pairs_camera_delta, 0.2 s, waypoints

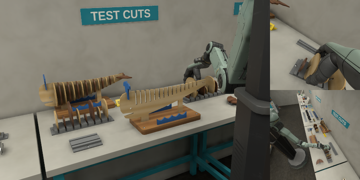R 337 -32 1378, -4 94 34, -36 -33 87, 89, tips 19 3 149, 28 118 149, 6 105 150, -16 109 145. Base. Camera 1307, -5 -95 -31

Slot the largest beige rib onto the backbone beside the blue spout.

position x=+0 y=+0 z=+0 rotation rx=+0.1 ry=+0.0 rz=+0.0 grip=-15 thumb thumb_x=+2 thumb_y=+15 thumb_z=+0 index index_x=-1 index_y=-15 index_z=+2 middle middle_x=+0 middle_y=+1 middle_z=+0 ring ring_x=+0 ring_y=+0 ring_z=+0 | base forward=+0 left=+0 turn_left=+0.0
